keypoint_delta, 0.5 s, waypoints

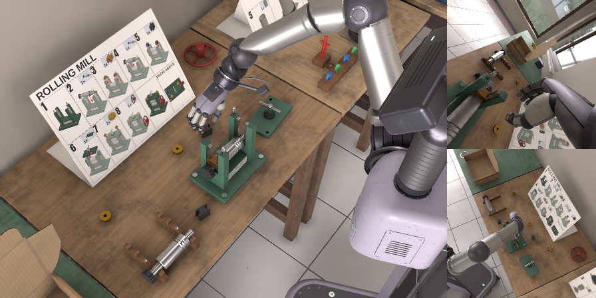R -37 1038 838, -13 99 3, -72 -7 -69, 36, tips 13 15 104, 18 64 106, 4 64 105, -11 64 102. Base. Camera 1241, 0 81 59, 100 0 0

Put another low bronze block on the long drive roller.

R487572649493498515463489546t500500500i500500499m500500500r500500500 B500500500
